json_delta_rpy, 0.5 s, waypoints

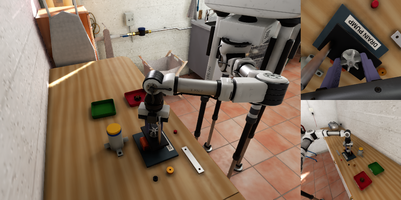R 737 -56 1021, 1 0 -100, -53 85 -1, 40. Base. Camera 1114 306 1561, -57 -57 -60, -70 72 -2

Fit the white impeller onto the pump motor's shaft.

{"arm": {"position": {"x": 0.1, "y": 0.0, "z": -1.0}, "rotation": {"roll": 0.2, "pitch": 0.5, "yaw": 0.0}, "grip": 0.51}, "base": {"forward": 0.0, "left": 0.2, "turn_left": 0.0}}
